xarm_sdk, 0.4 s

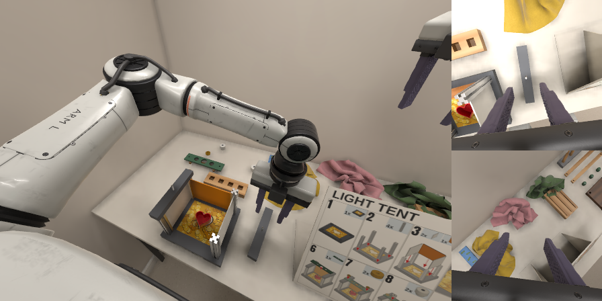R 604 -266 414, 20 -27 -94, -79 -61 0, 69. L 389 -7 147, 0 0 -100, -12 -99 0, 51. Base. Head 22 41. Camera 148 31 565, 70 28 -66, 37 -93 0
right.set_servo_cartesian([604.0, -266.4, 414.2, 179.7, -19.9, -52.5])
right.set_gripper_position(459)
left.set_servo_cartesian([388.6, -6.8, 146.6, -180.0, 0.3, -7.1])
left.set_gripper_position(342)
base.move(0.0, 0.0, 0.0)
head.move(22.0, 41.1)

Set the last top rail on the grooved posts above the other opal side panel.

left.set_servo_cartesian([388.2, -6.1, 83.2, -180.1, -0.2, -6.9])
base.move(-0.1, 0.0, 0.0)
